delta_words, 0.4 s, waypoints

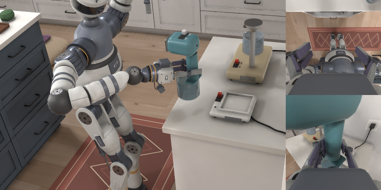R 91 856 1326, 96 14 25, 26 -1 -97, 40. L -35 726 1614, 0 100 0, -39 0 -92, 120. Camera 1944, -7 58 81, 99 12 0

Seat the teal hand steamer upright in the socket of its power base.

R right 9 up 1 near 2 tipaway 1 close 16 L right 0
